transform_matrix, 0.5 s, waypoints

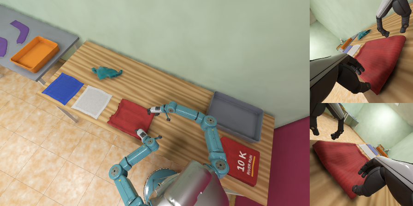R 635 -123 86, 10 12 -99, 62 77 16, 36, tips 15 21 124, 22 72 125, 4 73 125. L 521 41 87, 16 5 -99, -95 -26 -16, 37, tips 15 -21 124, 21 -72 125, 4 -73 125. Base. Camera 243 175 1296, 35 -27 -90, -47 -88 8
right matrix: -0.779 0.620 0.098 0.635 0.627 0.769 0.125 -0.123 0.002 0.158 -0.987 0.086; gripper: 0.036; thumb: 0.015 0.021 0.124; index: 0.022 0.072 0.125; middle: 0.004 0.073 0.125
left matrix: 0.264 -0.952 0.157 0.521 -0.964 -0.260 0.046 0.041 -0.003 -0.164 -0.987 0.087; gripper: 0.037; thumb: 0.015 -0.021 0.124; index: 0.021 -0.072 0.125; middle: 0.004 -0.073 0.125
base: 0.000 0.000 0.000

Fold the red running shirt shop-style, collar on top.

right matrix: -0.774 0.622 0.122 0.641 0.634 0.760 0.145 -0.124 -0.002 0.189 -0.982 0.071; thumb: 0.016 0.021 0.124; index: 0.022 0.073 0.125; middle: 0.004 0.072 0.125
left matrix: 0.392 -0.904 0.171 0.522 -0.920 -0.385 0.073 0.032 0.000 -0.185 -0.983 0.071; gripper: 0.036; thumb: 0.015 -0.021 0.125; middle: 0.004 -0.072 0.125
